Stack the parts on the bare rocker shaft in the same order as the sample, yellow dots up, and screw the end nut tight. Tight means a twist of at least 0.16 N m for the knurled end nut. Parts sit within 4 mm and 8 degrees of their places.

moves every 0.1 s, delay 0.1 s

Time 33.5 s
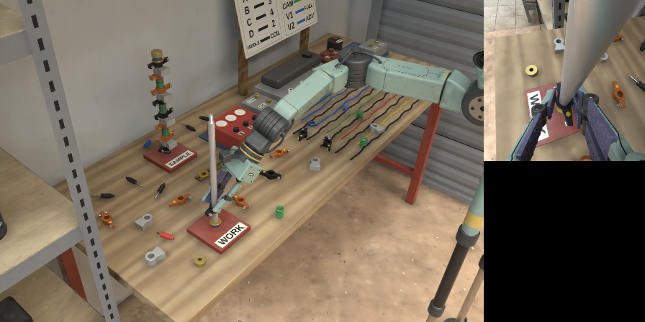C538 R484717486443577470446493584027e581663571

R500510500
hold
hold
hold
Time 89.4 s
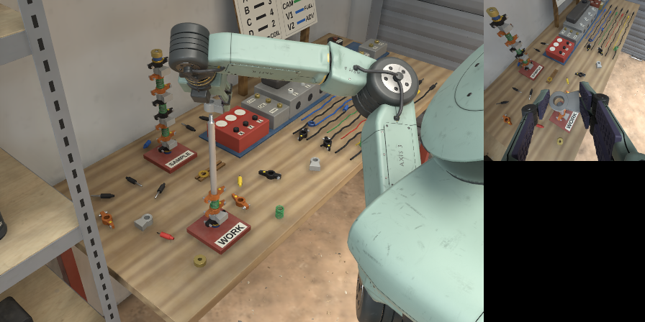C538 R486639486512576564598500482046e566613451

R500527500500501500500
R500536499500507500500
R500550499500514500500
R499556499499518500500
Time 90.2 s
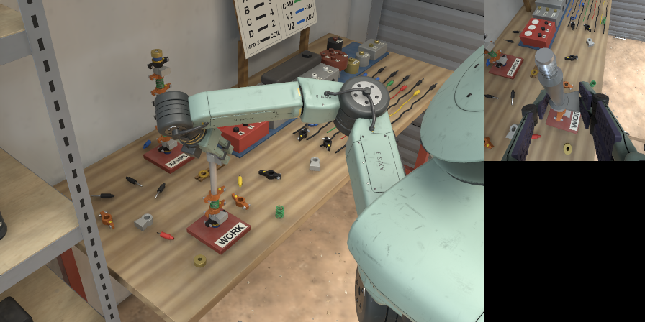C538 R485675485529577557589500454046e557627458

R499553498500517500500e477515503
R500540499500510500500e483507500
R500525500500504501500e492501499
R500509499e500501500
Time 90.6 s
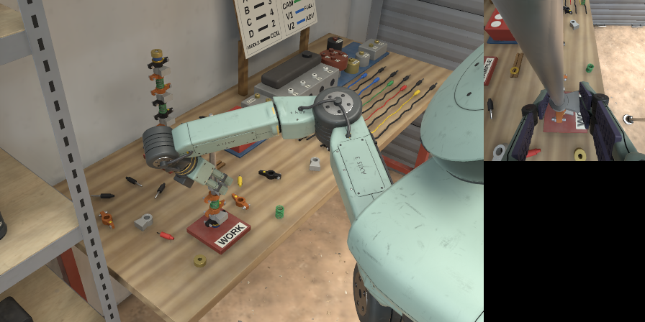C538 R485697485542576550576500436046e548633459

R500503500
R500500500499500500500
hold
hold
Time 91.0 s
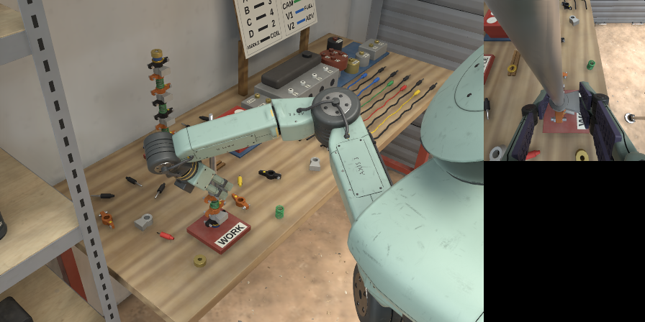C538 R485699485541577549576500435046e548633459

R500500500500500500518
hold
hold
hold
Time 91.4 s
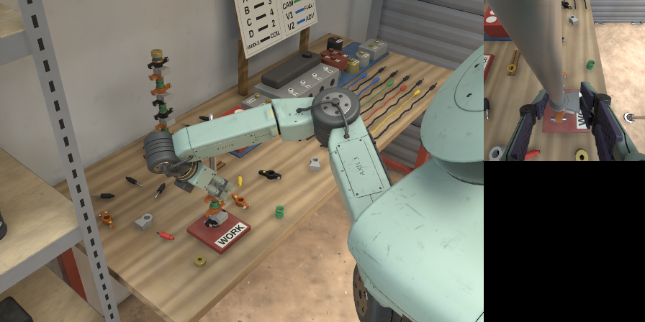C538 R485699485541577549576500435053e548633459

hold
hold
R499498499
R495489494
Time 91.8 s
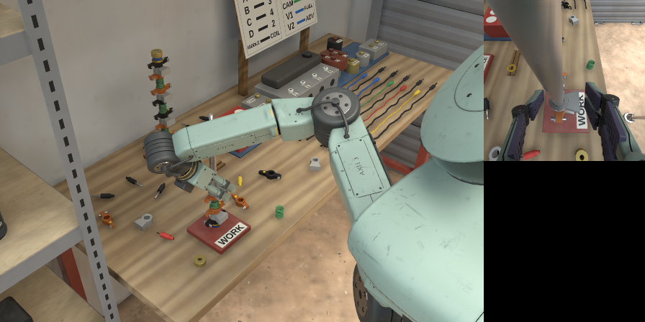C538 R485699485541577549576500435064e548633459

R490480486500499500500
R488482475500496500500
R494491469499493501500
R521500477496486501500
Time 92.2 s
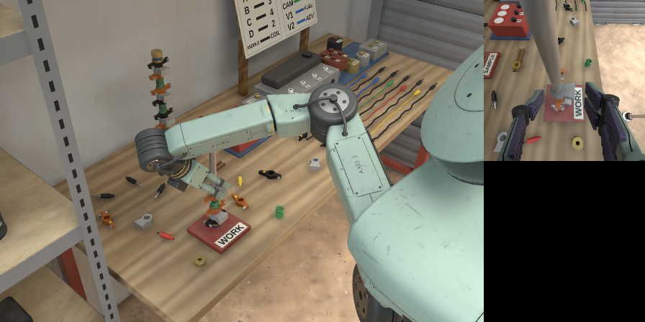C538 R481693477539577550578500438064e546630458

R550503492495481501500
R566503508495479501500
R568503518496480501500
R565504527497481499500e594515487
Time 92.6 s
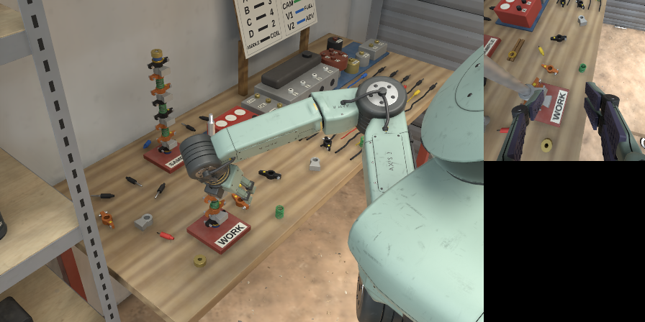C538 R501694475524581554592499461064e568626457

R559503533498483499500e585525482
R556504540499485499500e575523475
R552504544501487499500e562515470
R547505548501489499500e550511471
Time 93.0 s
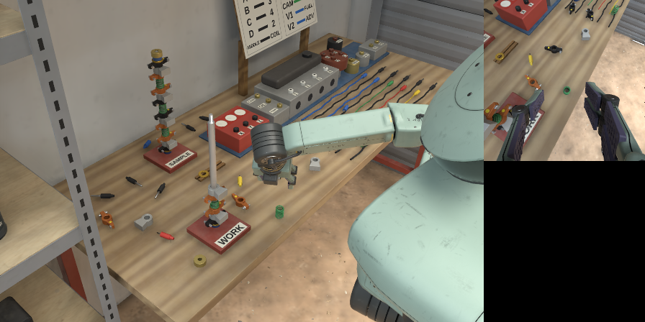C538 R525695490511582557599498483064e604633449

R545506551501490499500e539511474
R541507554502492499500e529514481
R538509555502493499500
R535510557502494499500
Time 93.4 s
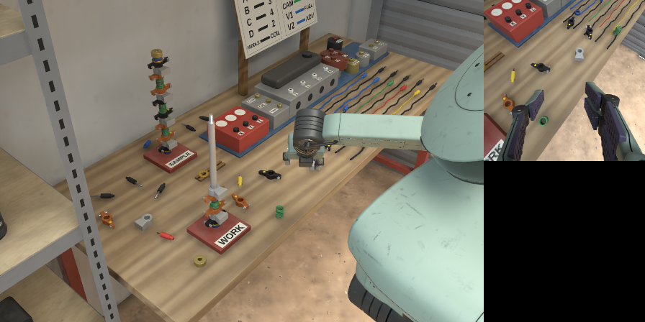C538 R543698511505580559600496497064e621638439

R533512559502495499500
R529513559503496500500
R527515561503497500500
R525516562503498499500
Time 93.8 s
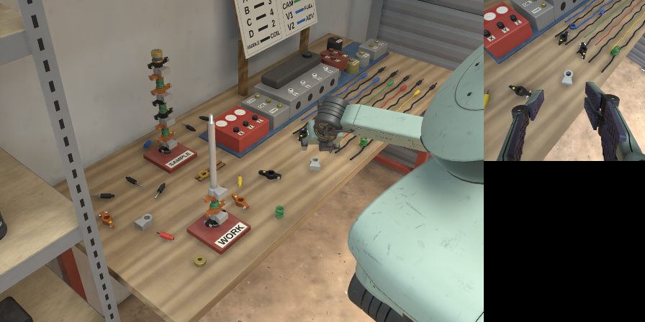C538 R556703535501579561600496504064e624645438

R523517562
R520519562502500500500
R518521562502500500500
R515524560502501499500
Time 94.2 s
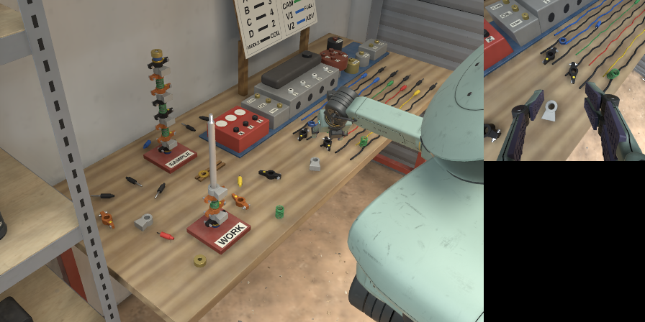C538 R566710560501578563600495505064e617654446

R513526557502501499500
R508525545502500499500
R504520529502499499500
R501511515
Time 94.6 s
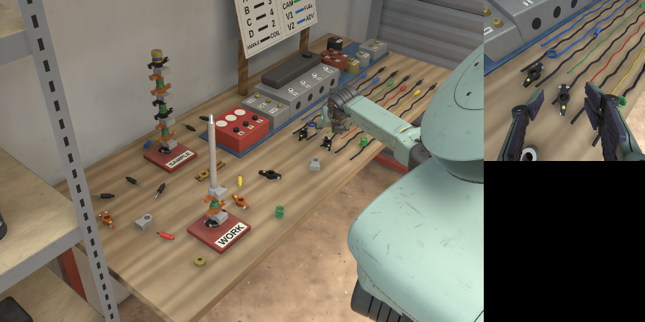C538 R572720581501577564600493506064e601663456

R499504506
hold
hold
hold
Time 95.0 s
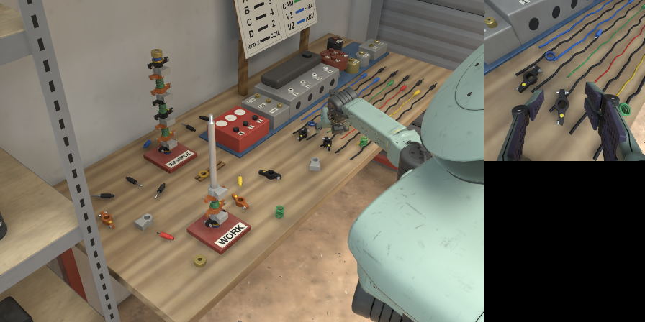C538 R572722583502576565600493506064e597666458

hold
hold
R499500500
hold
R499500500
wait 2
R500513500500500500479
R500524500
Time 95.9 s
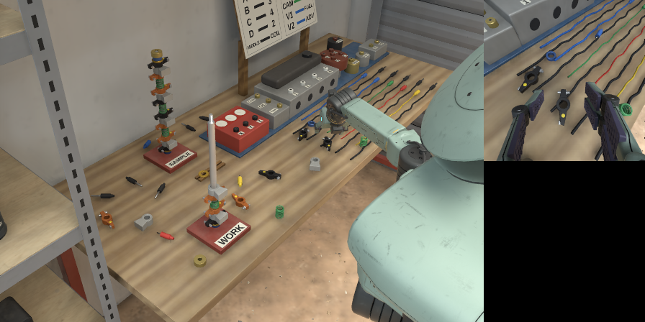C538 R571722583502576565600493506064e597666458

R500527500
R499519500
R500510500
hold
